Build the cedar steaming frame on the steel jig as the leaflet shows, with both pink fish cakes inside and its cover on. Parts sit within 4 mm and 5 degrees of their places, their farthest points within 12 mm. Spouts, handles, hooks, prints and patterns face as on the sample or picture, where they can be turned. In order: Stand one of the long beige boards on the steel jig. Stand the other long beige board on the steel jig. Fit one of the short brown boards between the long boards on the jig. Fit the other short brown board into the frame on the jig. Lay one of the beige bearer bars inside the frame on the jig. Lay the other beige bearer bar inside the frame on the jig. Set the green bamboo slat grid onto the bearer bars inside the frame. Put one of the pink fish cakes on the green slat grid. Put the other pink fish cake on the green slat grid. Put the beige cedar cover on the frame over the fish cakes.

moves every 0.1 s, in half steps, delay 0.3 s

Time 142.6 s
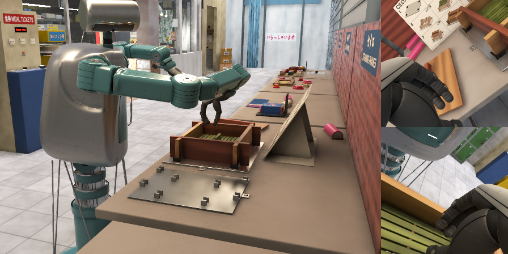C514 R521585607498600504423496564024t515527624i521566625m504566625e493545544 L494573696500600500405500532027t514474624i522432625m504431626e415523750

B500570428
B500571427
B500572427
B501572427
B501571428
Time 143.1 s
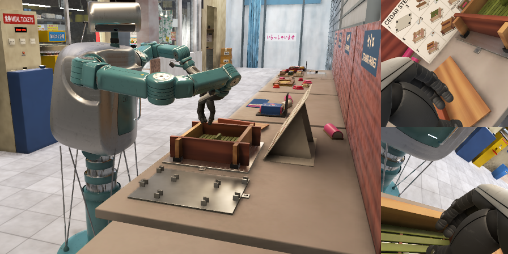C514 R517586612499600504444496583024t515527624i521566625m504566625e473545559 L516573705500600500418500557027t514474624i522432625m504431626e454523778

B500569429
B500568430
B500566432
B500564435
B499561438
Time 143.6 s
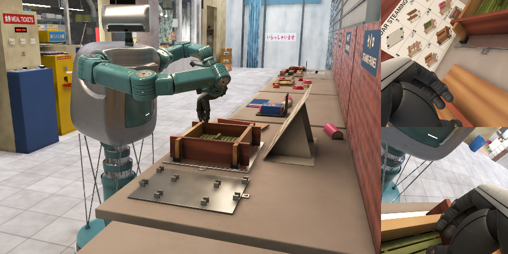C514 R515585618500600504469496595024t515527624i521566625m504566625e458545579 L539573708500600500436500577027t514474624i522432625m504431626e501523795

B499557441
B499554445
B500550449
B499545454
B499540459
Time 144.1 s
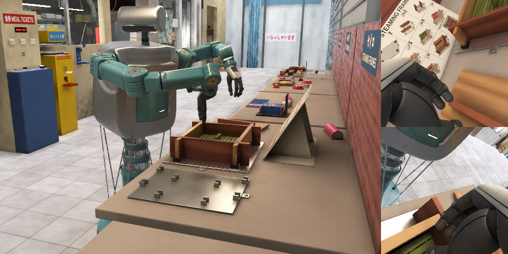C514 R514585624501600504492496600024t515527624i521566625m504566625e450545599 L560573705500600500457500590027t514474624i522432625m504431626e543523799

B499535464
B499530469
B499525474
B499520480
B499514486
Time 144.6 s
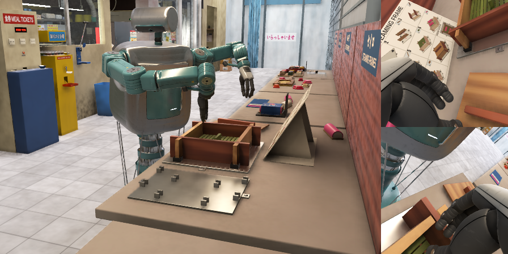C514 R515586627502600504508496600024t515527624i521566625m504566625e448545613 L572573700500600500471500596027t514474624i522432625m504431626e570523796

B499507493
hold
hold
hold
hold
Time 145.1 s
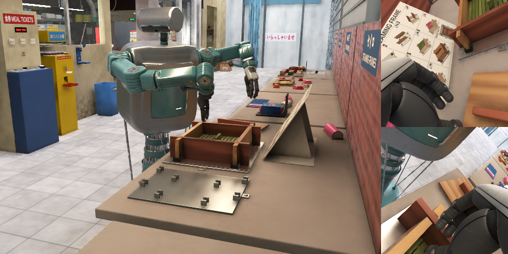C514 R515586628502600504513496599024t515527624i521566625m504566625e447545617 L576573699500600500475500597027t514474624i522432625m504431626e578523795

E501500
E512500
E536500
E568500
E600500
E625500
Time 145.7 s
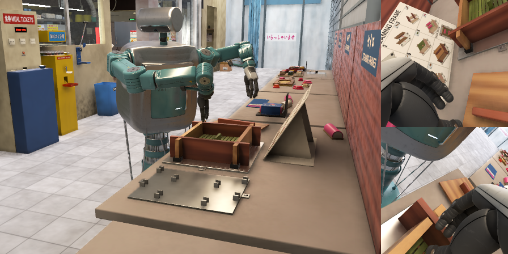C514 R515586628502600504512496599024t515527624i521566625m504566625e447545617 L576573699500600500475500597027t514474624i522432625m504431626e578523795

E641500
E645500
E637500
E617500
E589500
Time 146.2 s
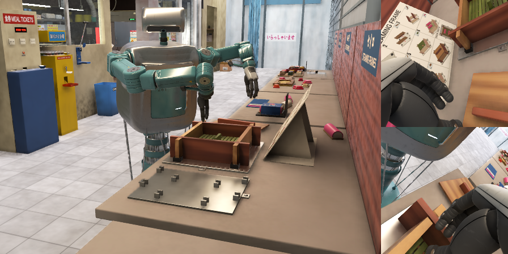C514 R515586628502600504512496599024t515527624i521566625m504566625e447545617 L576573699500600500475500597027t514474624i522432625m504431626e578523795

E554500
hold
hold
hold
hold
